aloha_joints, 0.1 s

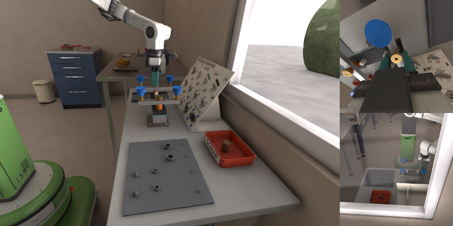R joints -82 82 114 119 -71 -73 149, 629 127 165, 0 0 -100, 18 98 0, 36. Torso joints 561. Base. Camera 564 -649 395, 16 88 -45, 99 -16 3
[-1.424, 1.439, 1.997, 2.077, -1.239, -1.268, 2.592, 0.39, 0.561, 0.000, 0.000, 0.000]

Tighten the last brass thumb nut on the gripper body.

[-1.455, 1.379, 1.954, 2.081, -1.209, -1.337, 2.190, 0.39, 0.561, 0.000, 0.000, 0.000]
